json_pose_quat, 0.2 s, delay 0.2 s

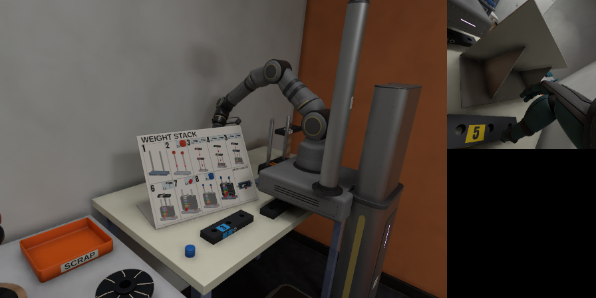R 470 99 138, -4 11 -99, -38 92 12, 69, tips 13 -1 105, 18 80 105, 4 80 105. Base. Camera -361 970 515, 64 -71 -30, -73 -68 5
{"arm": {"position": [0.470, 0.099, 0.138], "rotation": [0.008, 0.192, -0.980, -0.058], "gripper": 0.069, "thumb": [0.013, -0.001, 0.105], "index": [0.018, 0.080, 0.105], "middle": [0.004, 0.080, 0.105]}, "base": [0.000, 0.000, 0.000]}

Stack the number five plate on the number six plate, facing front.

{"arm": {"position": [0.474, 0.104, 0.126], "rotation": [0.006, 0.345, -0.938, -0.022], "thumb": [0.013, -0.002, 0.105], "middle": [0.004, 0.081, 0.105]}}
